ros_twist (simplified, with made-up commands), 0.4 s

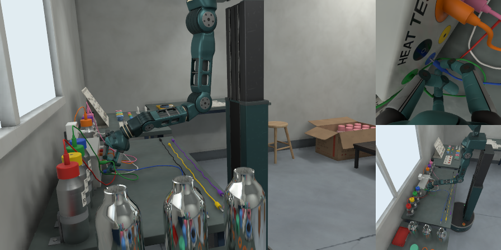R 521 76 51, 45 0 -89, -89 0 -45, 22, tips 0 30 106, 12 7 151, -12 7 151. Base. Camera 498 1277 447, -25 -95 -20, -96 26 -5

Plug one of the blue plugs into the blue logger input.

twist: {linear: {x: 0.000, y: 0.000, z: 0.000}, angular: {x: 0.00, y: 0.00, z: 0.00}}
gripper: {position: 0.016}
thumb: {thumb_x: 0.000, thumb_y: 0.000, thumb_z: -0.004}
index: {index_x: 0.048, index_y: 0.027, index_z: 0.023}
middle: {middle_x: -0.048, middle_y: 0.025, middle_z: 0.023}
cmd_vel: {linear: {x: 0.000, y: 0.000}, angular: {z: 0.000}}
